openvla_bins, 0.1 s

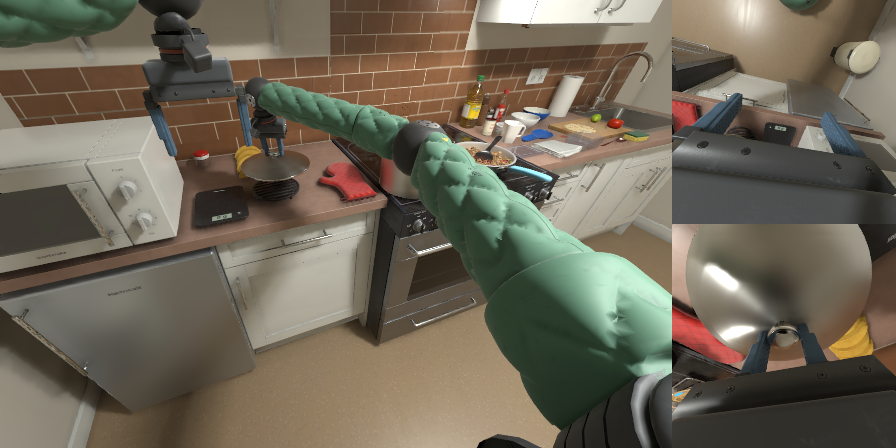R -217 -252 956, 2 60 80, -100 -4 5, 40. L -212 -138 460, -1 79 61, -93 21 -29, 110. Camera 1455, 0 -79 -61

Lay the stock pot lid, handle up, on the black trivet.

128 134 133 128 128 128 70 128 128 128 128 128 128 255
